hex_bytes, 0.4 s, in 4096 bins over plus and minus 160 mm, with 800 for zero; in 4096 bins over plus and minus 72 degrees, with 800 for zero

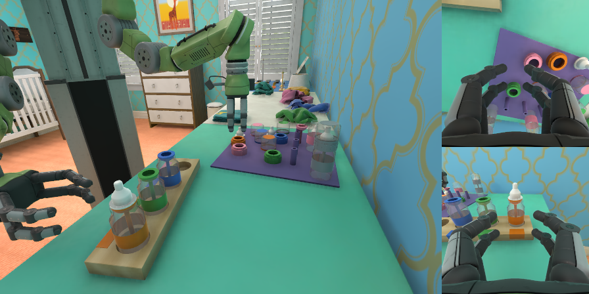R -273 226 291, 98 14 -15, -15 0 -99, 61, tips 18 -38 147, 18 38 147, -18 38 147, -18 -38 147. L 42 198 609, 0 100 0, 9 0 100, 28, tips 19 22 146, 18 -22 146, -18 -22 146, -18 22 147. Base. Camera 322, -2 40 92, 100 5 0

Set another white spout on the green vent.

800800800800800800849800800800800800800800800800800800800796CA28DF80F80674DC71800800800800800800800800800800800800800800800
